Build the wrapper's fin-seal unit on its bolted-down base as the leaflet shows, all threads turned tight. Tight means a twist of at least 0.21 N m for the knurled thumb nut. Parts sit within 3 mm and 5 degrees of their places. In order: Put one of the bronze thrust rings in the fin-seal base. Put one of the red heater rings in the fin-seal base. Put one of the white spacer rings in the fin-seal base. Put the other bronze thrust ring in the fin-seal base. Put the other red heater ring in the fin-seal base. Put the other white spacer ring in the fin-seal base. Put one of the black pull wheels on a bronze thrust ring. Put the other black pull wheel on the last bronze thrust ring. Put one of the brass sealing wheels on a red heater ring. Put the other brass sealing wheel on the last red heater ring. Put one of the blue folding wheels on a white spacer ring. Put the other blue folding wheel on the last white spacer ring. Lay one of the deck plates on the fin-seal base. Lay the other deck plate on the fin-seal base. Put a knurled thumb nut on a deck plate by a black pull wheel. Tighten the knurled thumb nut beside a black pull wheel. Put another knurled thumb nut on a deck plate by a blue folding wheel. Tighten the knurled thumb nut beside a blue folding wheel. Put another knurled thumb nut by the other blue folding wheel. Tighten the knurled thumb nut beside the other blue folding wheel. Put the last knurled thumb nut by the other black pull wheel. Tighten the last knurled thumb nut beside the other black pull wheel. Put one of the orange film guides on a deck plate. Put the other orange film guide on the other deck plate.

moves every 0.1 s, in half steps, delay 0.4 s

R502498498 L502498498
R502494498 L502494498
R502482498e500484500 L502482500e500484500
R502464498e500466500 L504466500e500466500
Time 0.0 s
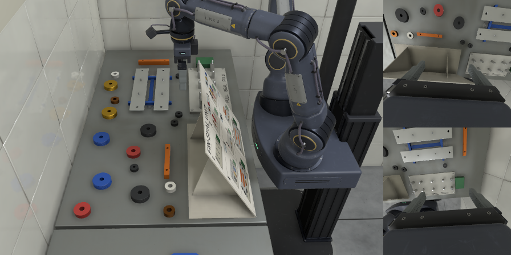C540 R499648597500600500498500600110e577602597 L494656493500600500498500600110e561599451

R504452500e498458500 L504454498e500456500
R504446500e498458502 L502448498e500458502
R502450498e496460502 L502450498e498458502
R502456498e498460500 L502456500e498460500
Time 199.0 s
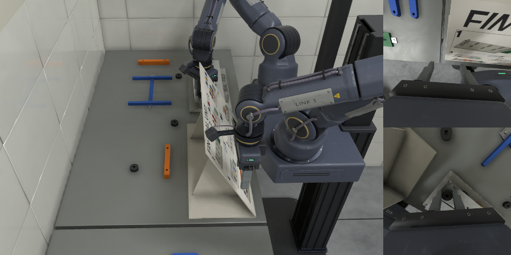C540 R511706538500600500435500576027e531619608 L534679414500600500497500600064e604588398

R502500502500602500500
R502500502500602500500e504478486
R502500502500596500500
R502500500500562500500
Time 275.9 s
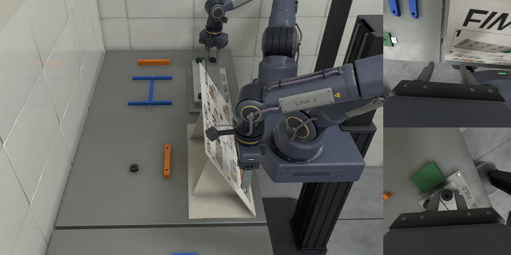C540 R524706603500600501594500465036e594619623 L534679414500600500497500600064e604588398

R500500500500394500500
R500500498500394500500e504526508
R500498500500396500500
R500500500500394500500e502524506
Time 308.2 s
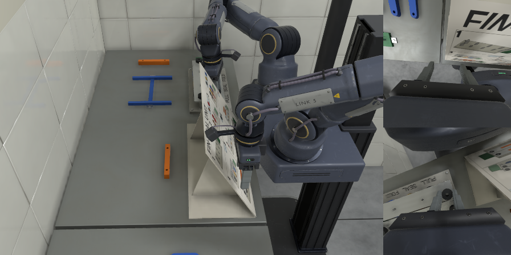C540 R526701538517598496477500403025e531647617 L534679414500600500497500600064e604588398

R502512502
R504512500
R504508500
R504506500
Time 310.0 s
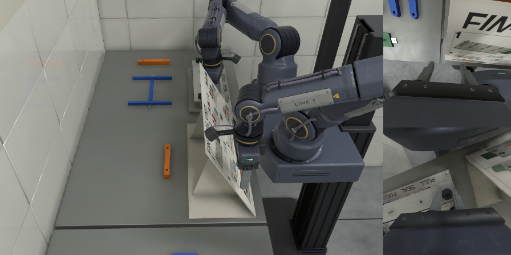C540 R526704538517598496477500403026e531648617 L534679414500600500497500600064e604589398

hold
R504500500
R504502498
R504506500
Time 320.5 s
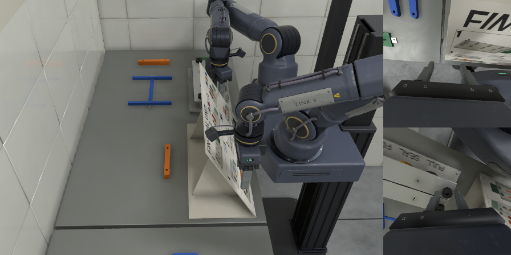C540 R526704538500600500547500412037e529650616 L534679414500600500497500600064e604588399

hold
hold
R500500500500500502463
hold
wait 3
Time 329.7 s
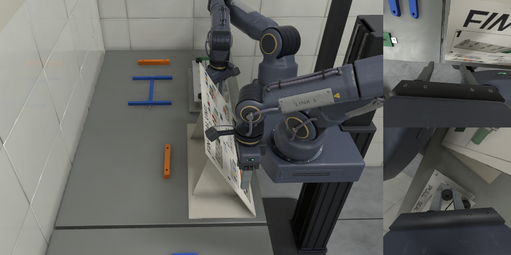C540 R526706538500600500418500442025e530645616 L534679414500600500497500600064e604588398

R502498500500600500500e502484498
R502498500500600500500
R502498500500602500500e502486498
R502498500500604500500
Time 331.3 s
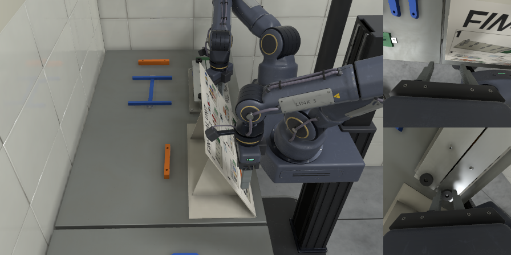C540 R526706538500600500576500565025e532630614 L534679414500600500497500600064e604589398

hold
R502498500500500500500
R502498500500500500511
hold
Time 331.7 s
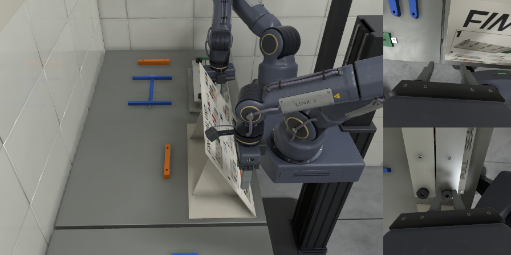C540 R526707538500600500599500517025e533626613 L534679414500600500497500600064e604588398

hold
hold
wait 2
R502500500500492500500
R502500500500456500500
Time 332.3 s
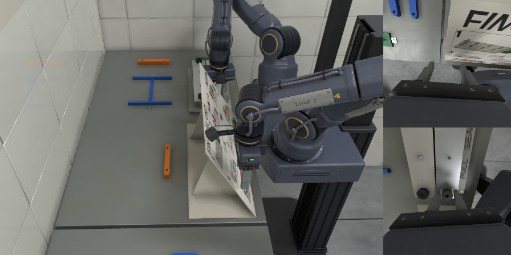C540 R526706538500600500599500516036e533626613 L534679414500600500497500600064e604588398

R502500500500414500500e496518508
R502498500500394500500e494528508
R502498502500390500500
R500500500500394500500e496522508
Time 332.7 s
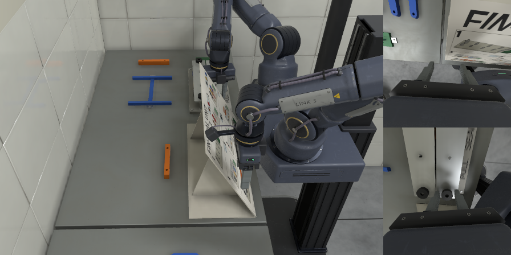C540 R526706538500600500598500518036e533626613 L534679414500600500497500600064e604588398

R500500500500390500500
R502500500500392500500e496520506
R502498502500390500500e496524502
R502498500500392500500
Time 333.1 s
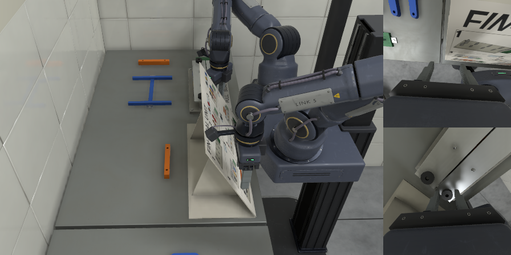C540 R526706538500600500554500584036e532630614 L534679414500600500497500600064e604588398

R502500500500392500500e496520504
R502500500500390500500
R502500500500390500500e496522504
R500498500500392500500
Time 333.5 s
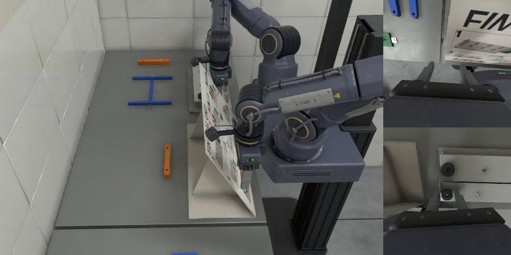C540 R526706538501600500476500597036e531635615 L534679414500600500497500600064e604588398

R502498500500390500500e496520502
R502498500500390500500
R502500500500390500500e496520502
R502500500500392502500
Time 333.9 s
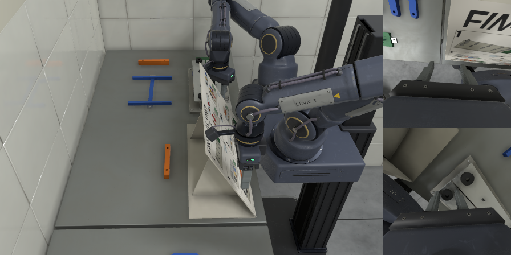C540 R526706538500600500419500558036e531639616 L534679414500600500497500600064e604588398

R502500500498392502500e502520504
R502498502500392500500
R502500502500390500500e498520498
R500500500500392500500e496520500 Le500500500
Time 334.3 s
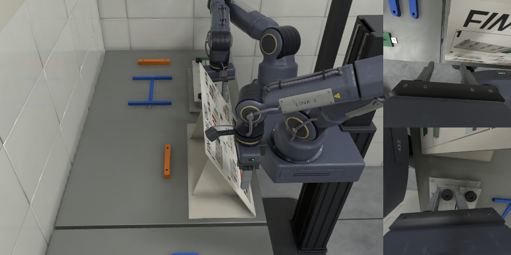C540 R526706538500600500405500470036e530643616 L534679414500600500497500600064e604588398

R502500500500390500500e498522502
R502498500500392500500
R502498500500390500500e498514500
R502500500500392500500
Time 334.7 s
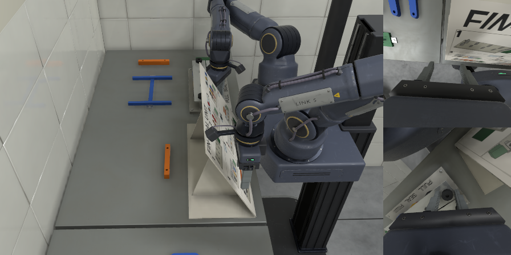C540 R526706538500600500447500415036e530647616 L534679414500600500497500600064e604588399

R502500500500400500500e498514500
R500498500500436500500
hold
hold
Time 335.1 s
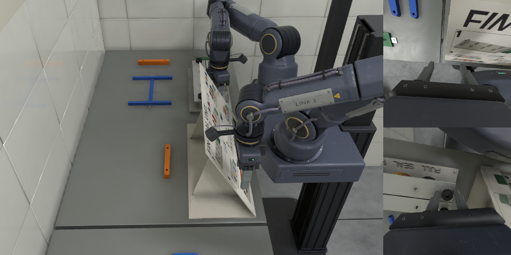C540 R526706538500600500535500406036e529651616 L534679414500600500497500600064e604588398

hold
R502500500500500502464
hold
hold
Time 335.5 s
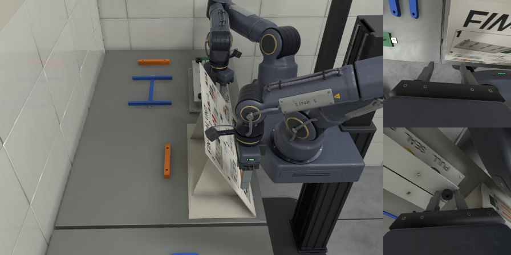C540 R526706538500600500568500426036e529652616 L534679414500600500497500600064e604589398

hold
hold
hold
R502498500500524500500
R502498500500566500500e500496502
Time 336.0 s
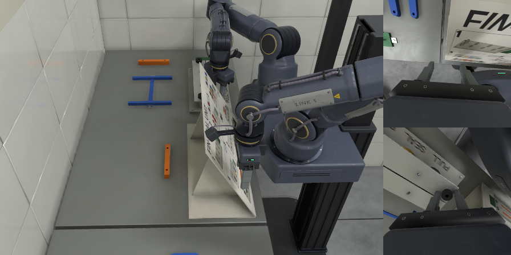C540 R526706538500600500568501427034e529652616 L534679414500600500497500600064e604589398

R502498500500598500500
R502498500500606500500e502486504
R502498500500608500500
R502498500500608500500e502486502
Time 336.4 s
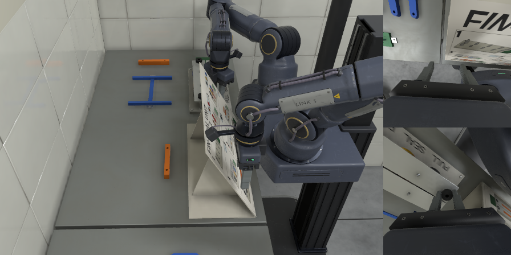C540 R526706538500600500567501425026e529652616 L534679414500600500497500600064e604589398

R502500500500610500500
R502500500500610500500e502490502
R502500500500606500500
R502500500500608500500e502486500
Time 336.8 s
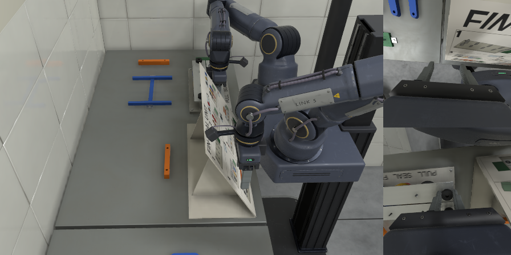C540 R526707538500600500503500400026e529649616 L534679414500600500497500600064e604588398

R502500500500608500500
R502500500500608500500e504484502
R502500500500606500500e502488496
R502500500500608500500e502486496
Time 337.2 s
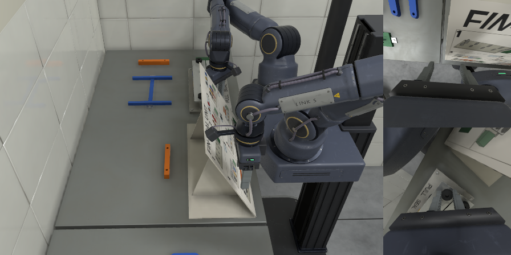C540 R526707538500600500429500430026e530646616 L534679414500600500497500600064e604588398

R502500500500610500500e502484496
R502500500500608500500
R502500500500608500500e502484496
R502500500502606500500
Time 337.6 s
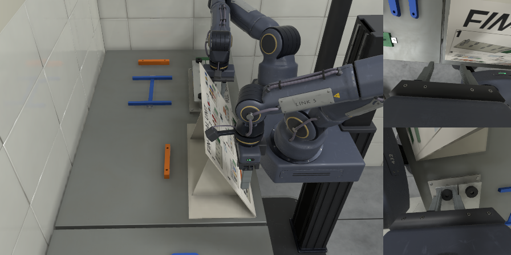C540 R526707538500600500400500502026e531642616 L534679414500600500497500600064e604588398

R502500500502606500500e498484496
R502500500500608500500
R502500500500608500500e502482494
R502500500500608500500
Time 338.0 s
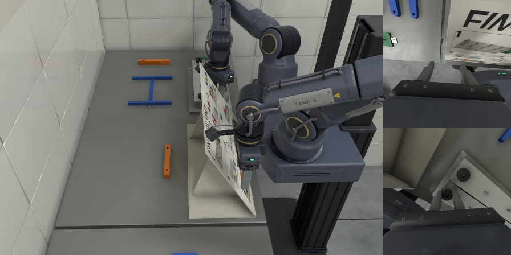C540 R526707538500600500433500574026e531638616 L534679414500600500497500600064e604588398

R502500500500606500500e502482494
R502500500500608500500e502484496
R502500500500608500500e502484494
R502500500500608500500
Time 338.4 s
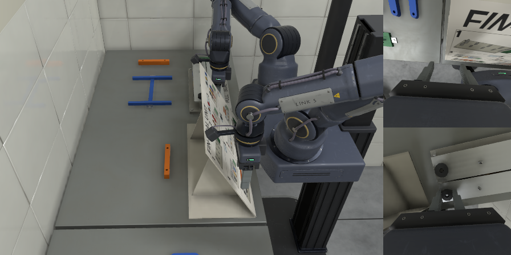C540 R526707538500600500518500598026e532634615 L534679414500600500497500600064e604588398

R502500500500584500500e502484496
R502500500500544500500
hold
hold
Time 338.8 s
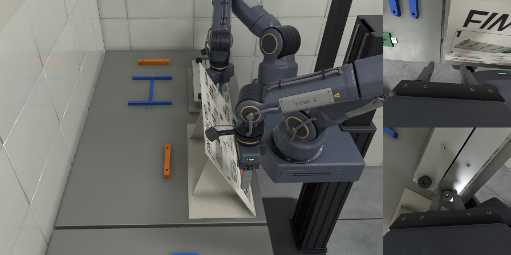C540 R526707538500600500583500556026e532630614 L534679414500600500497500600064e604588398

R502500500500500500510
hold
hold
hold
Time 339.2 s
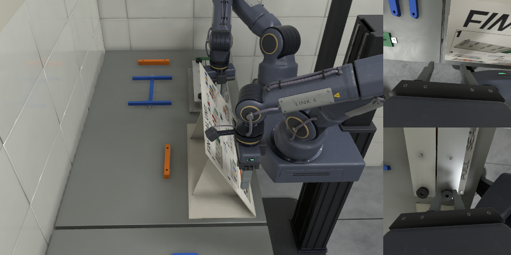C540 R526707538500600500598500520026e533628613 L534679414500600500497500600064e604588398

R500498500500492500500
R502498500500456500500e500508504
R502498500500416500500e498518504
R502500502500398500500
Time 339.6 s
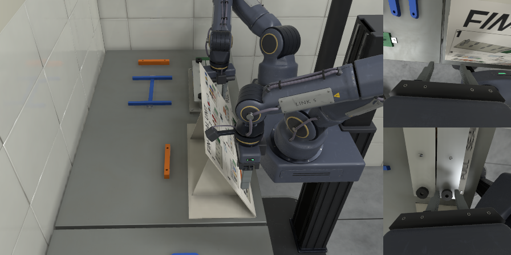C540 R526707538500600500598500520036e533628613 L534679414500600500497500600064e604588398

R500500500500398500500e496522508
R502498500500396500500
R502498500500394500500e496522506
R502500502500394500500
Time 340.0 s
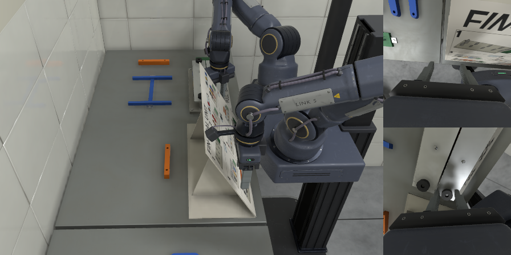C540 R526707538500600500586500551036e532629614 L534679414500600500497500600064e604588398

R502500500500396500500e494522502
R502500500500394500500
R502500500500394500500e496518502
R502500500500396500500e496520504
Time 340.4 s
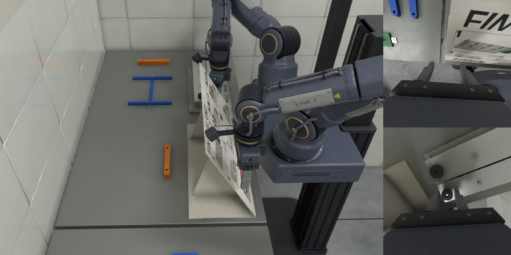C540 R526707538500600500517500599036e532634615 L534679414500600500497500600064e604588398

R502498500500396502500
R500498500500396502500e496516500
R502500500500396500500
R502500502500396500500e498522500
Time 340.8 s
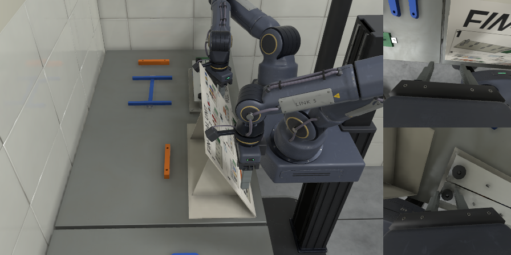C540 R526707538501600500442501581036e531638615 L534679414500600500497500600064e604588398

R502498502500394500500
R502498500500394500500e496518498
R500500500500398500500
R500500500500396500500e496516498
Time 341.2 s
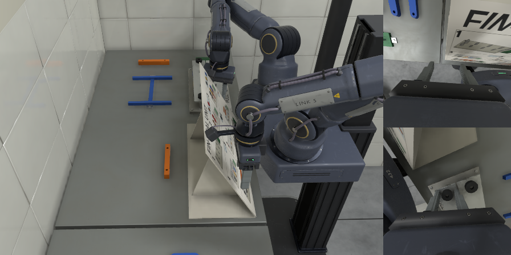C540 R526707538500600500401500517036e530641616 L534679414500600500497500600064e604588398

R502500500500396500500
R502500500500396502500e498514500
R502498500500396502500e498518500
R502498500500396500500
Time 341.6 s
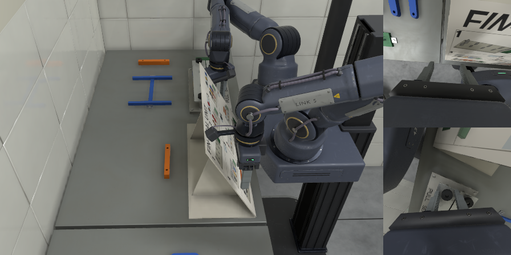C540 R526707538500600500419500441036e530645616 L534679414500600500497500600064e604588398

R502500500500402500500e500512502
R502500500500440500500
R502498500500478500500
hold
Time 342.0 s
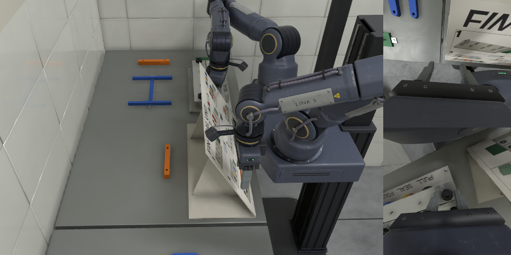C540 R526707538500600500474500404036e529649616 L534679414500600500497500600064e604588398

hold
R502500502500500500464
hold
hold
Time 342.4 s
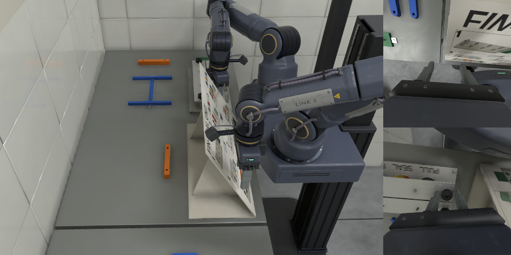C540 R526707538500600500521500402036e529650616 L534679414500600500497500600064e604589398

hold
hold
hold
R502500500500508500500
R502500500500542500500e500496500
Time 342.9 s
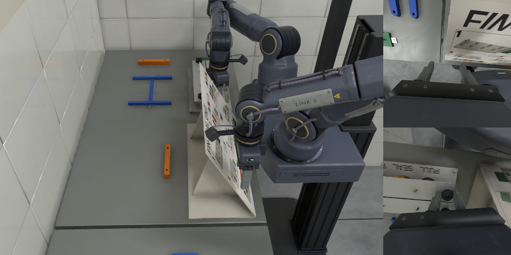C540 R526707538500600500521500402027e530650616 L534679414500600500497500600064e604589398

R502500500500578500500e500494500
R502500500500596500500
R502500500500600500500e502488502
R502500500500600500500
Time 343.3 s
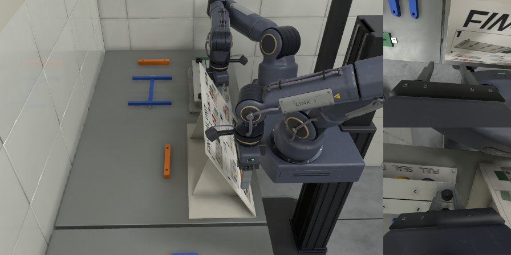C540 R526707538500600500515500401026e530650616 L534679414500600500497500600064e604589398

R502500500500600500500e502488502
R502500500500600500500e502490502
R502500500500602500500
R502500502500600500500e504486500
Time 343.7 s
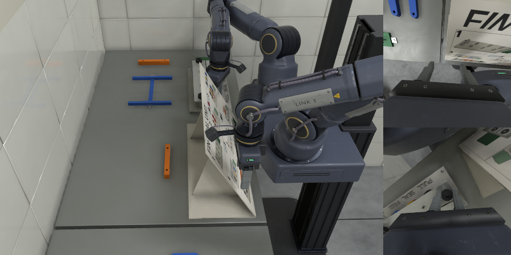C540 R526707538500600500447500415026e530647616 L534679414500600500497500600064e604588398

R502500502500600500500e502490498
R502500502500600500500
R502500502500600500500e502484496
R502500502502600500500e500488498
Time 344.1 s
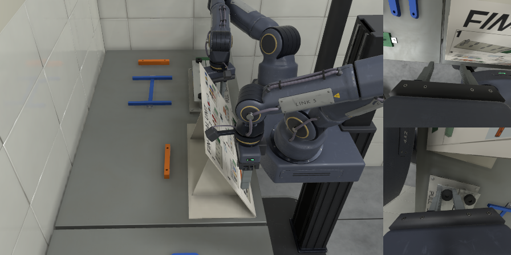C540 R526707538500600500406500465026e530644616 L534679414500600500497500600064e604588398

R502500500502600500500
R502500500500600500500e502484498
R502500500500602500500
R502500500500600500500e502486500
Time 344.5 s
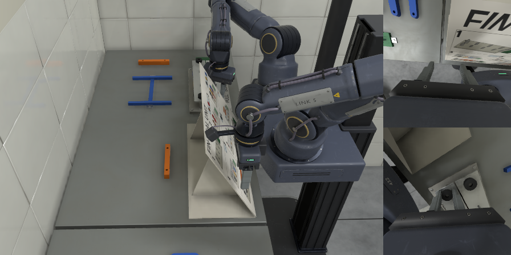C540 R526707538500600500408500538026e531641616 L534679414500600500497500600064e604588399

R502500500500602500500
R502500500500602500500e502486498
R502500500500598500500
R502500500500598500500e502486498
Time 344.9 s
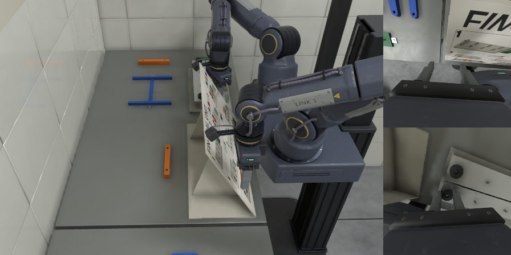C540 R526707538500600500466500594026e531637615 L534679414500600500497500600064e604588398

R502500500500592500500
R502500500500560500500
R502500500500524500500
hold
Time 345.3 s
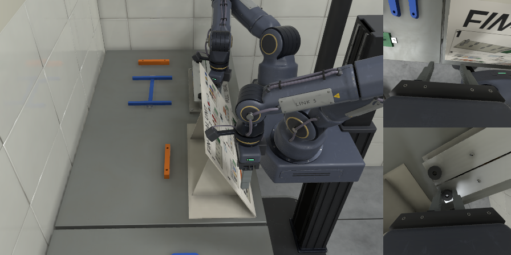C540 R526707538500600500540500592026e532634615 L534679414500600500497500600064e604588398

hold
R502500500500502500510
hold
hold
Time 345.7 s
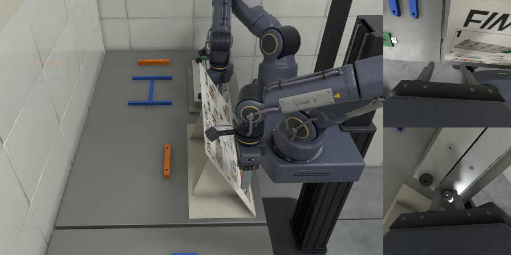C540 R526707538500600500569500572026e532631614 L534679414500600500497500600064e604588398

hold
R502494500
R502476500e508490502
R498456504500498500500e520480506
R486450520500492500500e540478517
